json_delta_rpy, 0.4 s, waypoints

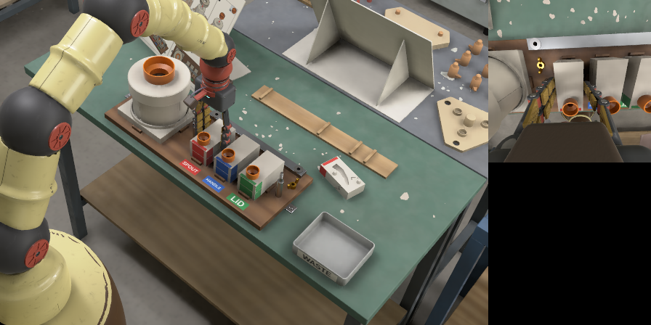R 629 171 56, 0 0 -100, 15 -99 0, 62. Camera -153 -745 1316, 46 47 -75, 76 -65 6

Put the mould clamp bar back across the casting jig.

{"arm": {"position": {"x": 6.9, "y": -2.1, "z": 60.0}, "rotation": {"roll": 0.0, "pitch": -0.1, "yaw": -7.0}, "grip": 0.24}}
